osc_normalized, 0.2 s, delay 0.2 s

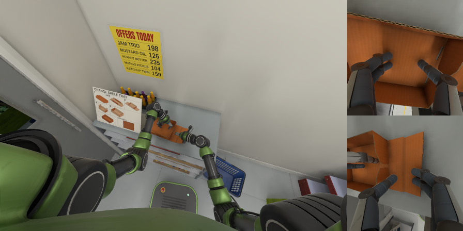R 494 19 46, 40 30 -86, -11 -92 -37, 30, tips 0 -26 146, 12 21 147, -12 22 147. L 567 160 23, 0 2 -100, -13 -99 -2, 53, tips 0 36 146, 12 -35 146, -12 -35 147. Base. Camera 106 12 862, 57 9 -82, 16 -99 0

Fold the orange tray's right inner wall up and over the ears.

[0.000, 0.000, 0.000, 0.000, 0.000, 0.000, 0.83, 0.000, 0.027, 0.000, 0.000, -0.021, 0.000, 0.000, -0.021, 0.000, 0.000, 0.000, 0.000, 0.000, 0.000, 0.000, 0.15, 0.000, 0.000, 0.000, 0.000, 0.000, 0.000, 0.000, 0.000, 0.000, 0.000, 0.000, 0.000]
